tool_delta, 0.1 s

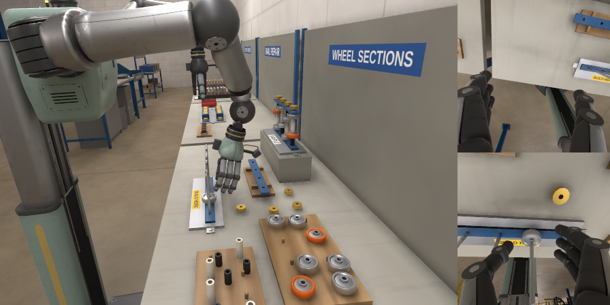R -43 401 821, -32 94 -8, 23 0 -97, 69, tips 0 -43 145, 23 42 147, 0 44 147, -23 41 146. L -127 186 1244, 1 100 0, 18 0 -98, 126, tips 0 76 145, 23 -74 147, 0 -74 147, -23 -74 147. Base. Camera 488, -2 35 94, 100 5 0

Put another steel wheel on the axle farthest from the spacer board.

R525533484501512503503t500497500i500501500m500500499r500502500 L501500500500500500500 B500500500
